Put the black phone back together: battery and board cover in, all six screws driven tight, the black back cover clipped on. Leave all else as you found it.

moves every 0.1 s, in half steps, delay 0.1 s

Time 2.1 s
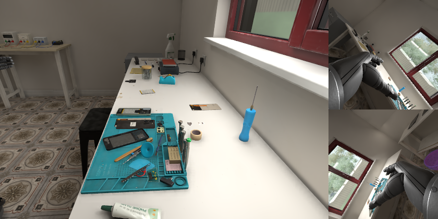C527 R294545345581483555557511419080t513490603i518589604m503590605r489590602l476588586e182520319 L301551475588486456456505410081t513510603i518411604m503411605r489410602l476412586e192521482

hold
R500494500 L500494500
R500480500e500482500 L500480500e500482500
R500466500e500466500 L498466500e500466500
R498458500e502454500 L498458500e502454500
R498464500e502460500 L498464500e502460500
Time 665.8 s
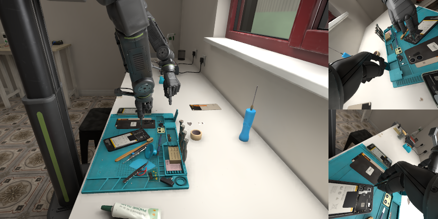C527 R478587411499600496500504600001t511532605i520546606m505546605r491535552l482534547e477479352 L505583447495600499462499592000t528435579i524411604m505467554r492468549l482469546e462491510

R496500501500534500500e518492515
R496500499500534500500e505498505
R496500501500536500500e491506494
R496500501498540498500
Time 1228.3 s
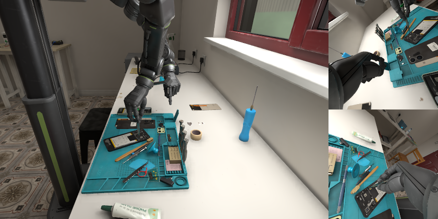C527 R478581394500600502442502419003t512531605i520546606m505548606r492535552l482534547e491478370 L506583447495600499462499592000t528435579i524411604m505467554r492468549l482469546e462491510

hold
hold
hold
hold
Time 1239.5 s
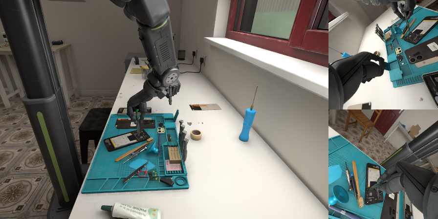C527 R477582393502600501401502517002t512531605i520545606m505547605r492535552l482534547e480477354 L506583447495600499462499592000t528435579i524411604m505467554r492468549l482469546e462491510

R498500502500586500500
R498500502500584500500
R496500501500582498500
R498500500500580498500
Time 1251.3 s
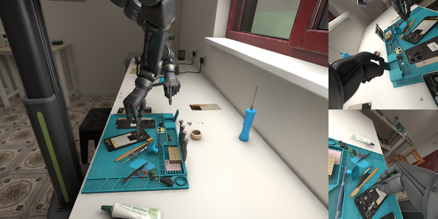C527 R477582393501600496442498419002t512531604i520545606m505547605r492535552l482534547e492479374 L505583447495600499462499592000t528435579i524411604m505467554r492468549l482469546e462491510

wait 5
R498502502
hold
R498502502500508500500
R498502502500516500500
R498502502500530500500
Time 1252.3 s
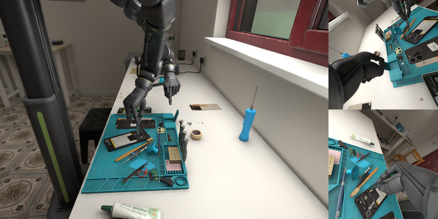C527 R477582393501600496439498421002t512531604i520545606m505547605r492535552l482534547e492479374 L505583447495600499462499592000t528435579i524411604m505467554r492468549l482469546e462491510

R498502502500542500500
R498500502500554500500
R498500502500562500500
R496500501500566500500
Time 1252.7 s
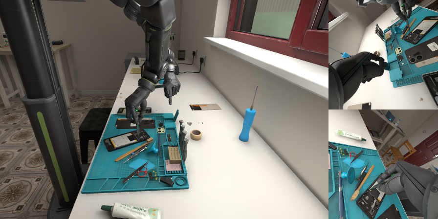C527 R477582393500600496421497439002t512531604i520545606m505547605r492535552l482534547e490479370 L505583447495600499462499592000t528435579i524411604m505467554r492468549l482469546e462491510

R496500501500568500500
R498500502500566500500
R500500502500566500500e484500471
R497500504500564500500
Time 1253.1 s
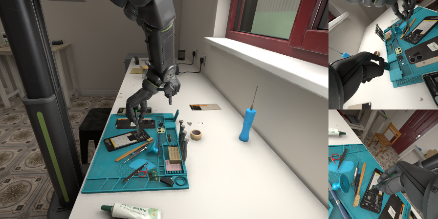C527 R477582393498600496404497472002t512531604i520545606m505547605r492535552l482534547e487479364 L505583447495600499462499592000t528435579i524411604m505467554r492468549l482469546e462491510

R497500504500562500500
R497500504502560500500
R498500502502560500500
R498500502500560500500
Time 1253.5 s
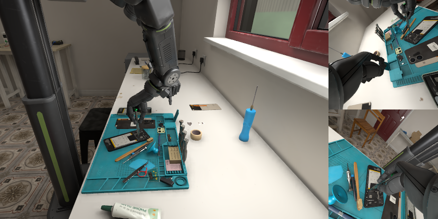C527 R477582394497600497400497505002t512531604i520545606m505547605r492535552l482534547e484479359 L505583447495600499462499592000t528435579i524411604m505467554r492468549l482469546e462491510

R500500502500558498500
R500500502500556498500
R498500502500556498500
R498500502500554500500
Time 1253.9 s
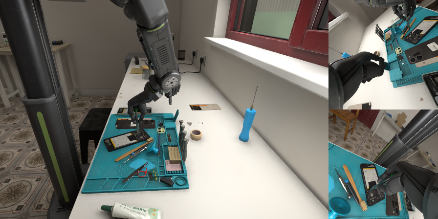C527 R477582394497600498407498536002t512531604i520545606m505547605r492535552l482534547e480478354 L505583447495600499462499592000t528435579i524411604m505467554r492468549l482469546e462491510

R498500502500554500500
R500500502500552500500
R498500502500552500500
R500500502500550500500
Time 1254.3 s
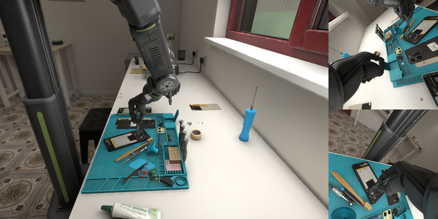C527 R477582394496600499421498562002t512531604i520545606m505547605r492535552l482534547e476478350 L505583447495600499462499592000t528435579i524411604m505467554r492468549l482469546e462491510

R498500502500548500500
R500500502500548498500
R498500502500546498500
R498500502500546498500
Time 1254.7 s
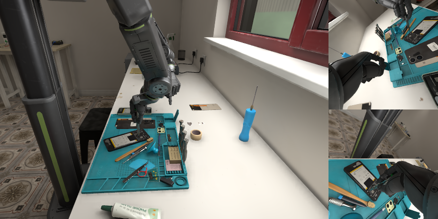C527 R477582394496600500440498580002t512531604i520545606m505547605r492535552l482534547e472477346 L505583447495600499462499592000t528435579i524411604m505467554r492468549l482469546e462491510

R498500502502544500500
R500500502502542500500
R498500502500542500500
R500500502500540500500
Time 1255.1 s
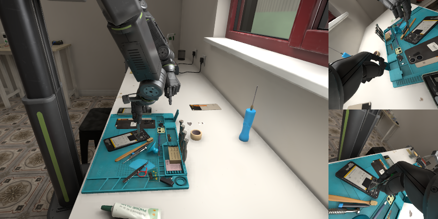C527 R477582394496600501461497592002t512531604i520545606m505547605r492535552l482534547e468476343 L505583447495600499462499592000t528435579i524411604m505467554r492468549l482469546e462491510

R498500502500538500500
R498500502500532498500
R498500502500528498500t502503500
hold
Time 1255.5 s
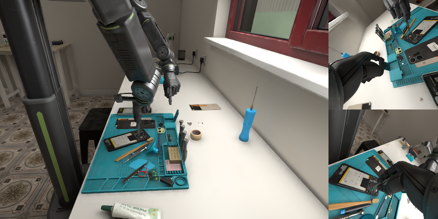C527 R477582394497600502479498598002t512531604i520545606m505547605r492535552l482534547e465476341 L505583447495600499462499592000t528435579i524411604m505467554r492468549l482469546e462491510

R498500502500510500500
hold
hold
hold
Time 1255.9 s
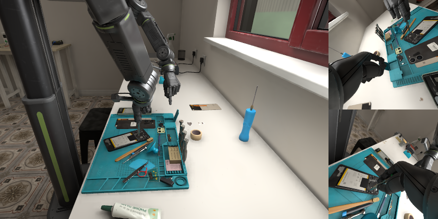C527 R477582394497600502484497599002t513531605i520545606m505547605r492535552l482534547e465475340 L505583447495600499462499592000t528435579i524411604m505467554r492468549l482469546e462491510

R498496502
R496492501
R497488504
R498488502500498500500
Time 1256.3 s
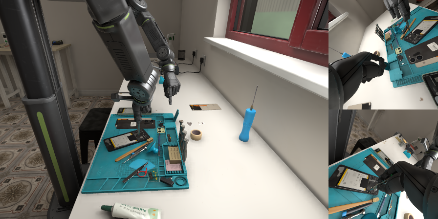C527 R477582394497600502484497599003t513531605i520545606m505547605r492535552l482534547e465475340 L505583446495600499462499592000t528435579i524411604m505467554r492468549l482469546e462491510

R496490501500482500500
R496494499500466500500
R496496499500448500500
R496498499500436500500t500504499e538504528
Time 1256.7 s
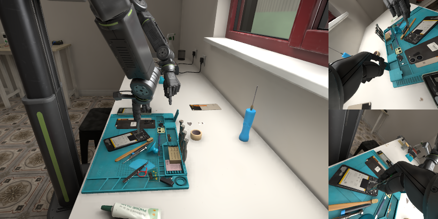C527 R477581394496600502470497595003t513531605i520545606m505547605r492535552l482534547e467474341 L505583447495600499462499592000t528435579i524411604m505467554r492468549l482469546e462491511

R496498499500422500500
R496498499500408500500
R498498500500394500500
R498500500498384500500
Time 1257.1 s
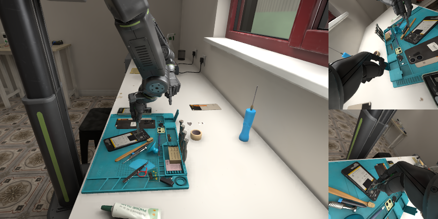C527 R477581394496600501429497571003t512531605i520545606m505547605r492535552l482534547e474476347 L506583447495600499462499592000t528435579i524411604m505467554r492468549l482469546e462491511

R498500498498376500500
R498500498498370500500
R500498498498368500500e557508578
R500498498498372500500
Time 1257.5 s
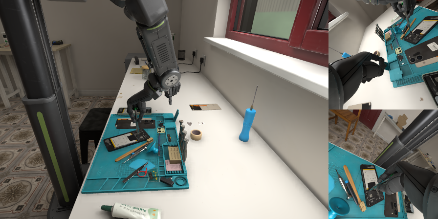C527 R476581393497600498400497509003t512531605i520545606m505547605r492535552l482534547e483478357 L506583447495600499462499592000t528435579i524411604m505467554r492468549l482469546e462491511

R500498500498380500500
R500498500500390500500
R500498500500402500500
R500498502500414500500
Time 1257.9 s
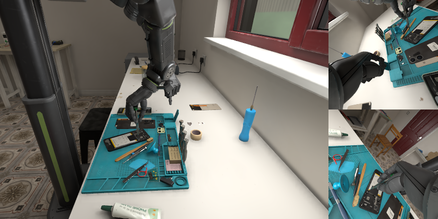C527 R477581393499600497415497448003t512531605i520545606m505547605r492535552l482534547e489478367 L506583447495600499462499592000t528435579i524411604m505467554r492468549l482469546e462491510

R500500502498428500500e521500544
R498500502498440500500
R498498502500460500500
R498498502500478500500
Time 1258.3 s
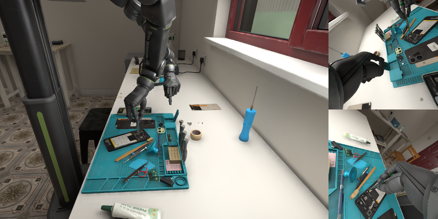C527 R477581393500600496439497421003t512531605i520545606m505547605r492535552l482534547e492478373 L506583447495600499462499592000t528435579i524411604m505467554r492468549l482469546e462491510

R498498502
hold
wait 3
R498500502
R500504502
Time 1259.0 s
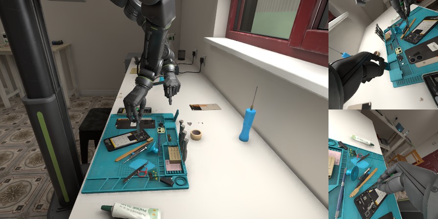C527 R477581393500600496442497419003t512531605i520545606m505547605r492535552l482534547e492478373 L506583447495600499462499592000t528435579i524411604m505467554r492468549l482469546e462491510

R500506502
R498508502
hold
R498502500
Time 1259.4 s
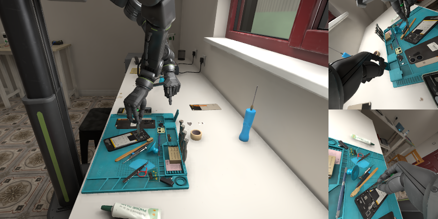C527 R477582393500600496441497419003t512531605i520545606m505547605r492535552l482534547e492479374 L506583447495600499462499592000t528435579i524411604m505467554r492468549l482469546e462491510

hold
hold
hold
hold
hold
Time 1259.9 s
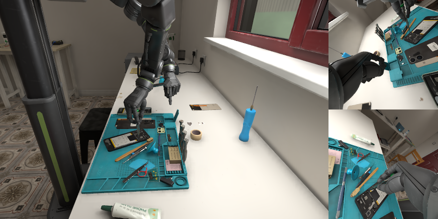C527 R477582393500600496441497419003t512531605i520545606m505547605r492535552l482534547e492479374 L506583447495600499462499592000t528435579i524411604m505467554r492468549l482469546e462491510

R498496502
R498494502
R498492502
hold
hold
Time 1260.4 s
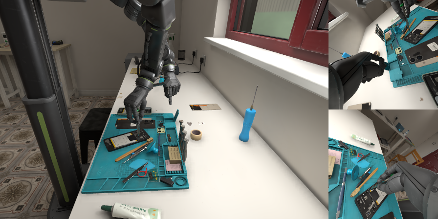C527 R477582393500600496442497419003t512531605i520545606m505547605r492535552l482534547e492479373 L506583447495600499462499592000t528435579i524411604m505467554r492468549l482469546e462491510

hold
hold
hold
hold
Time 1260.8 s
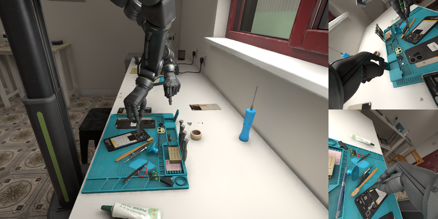C527 R477581393500600496442497419003t512531605i520545606m505547605r492535552l482534547e492479373 L506583447495600499462499592000t528435579i524411604m505467554r492468549l482469546e462491510

hold
hold
Rt499504499
hold
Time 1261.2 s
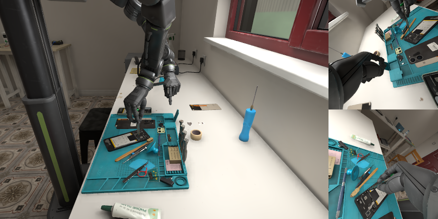C527 R477581393500600496441497419003t512531605i520545606m505547605r492535552l482534547e492479373 L506583447495600499462499592000t528435579i524411604m505467554r492468549l482469546e462491510

R498502502
R498504502
hold
hold
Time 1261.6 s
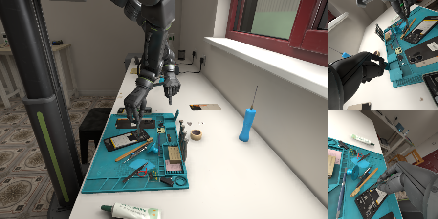C527 R477582393500600496441497419002t512531605i520545606m505547605r492535552l482534547e492479374 L506583447495600499462499592000t528435579i524411604m505467554r492468549l482469546e462491510

hold
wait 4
R498500502
R498502502
hold
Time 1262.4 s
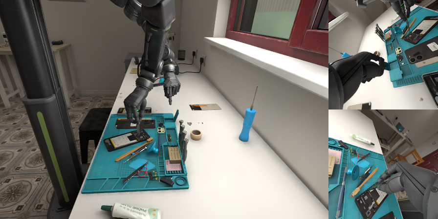C527 R477582393500600496441497419002t512531605i520545606m505547605r492535552l482534547e492479374 L506583447495600499462499592000t528435579i524411604m505467554r492468549l482469546e462491510

R498502502
R498502502500506500500
R498502502500516500500
R496502499500530500500t501504499
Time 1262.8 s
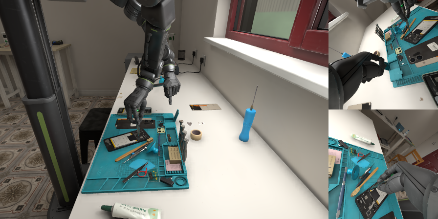C527 R477582393500600496440497420002t511531605i520545606m505547605r492535552l482534547e492479374 L505583447495600499462499592000t528435579i524411604m505467554r492468549l482469546e462491510

R496500499500544498500
R498500500500556498500
R498500502500564500500
R498500502500568500500
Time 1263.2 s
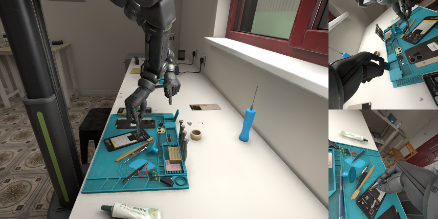C527 R477583393500600497423498436002t511531605i520545606m505548605r492535552l482534547e490479370 L505583447495600499462499592000t528435579i524411604m505467554r492468549l482469546e462491510

R498500502500568500500
R498500502500566500500
R498500502500566500500
R498500502500564500500
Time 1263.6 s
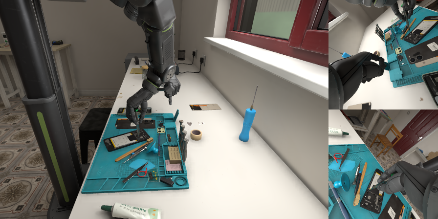C527 R477583393498600497405497468002t511531605i520545606m505548605r492535552l482534547e486480364 L505583447495600499462499592000t528435579i524411604m505467554r492468549l482469546e462491510

R500500502500562500500
R498500502500560500500
R500500502500560500500e482496473
R500500502500560500500t502504499
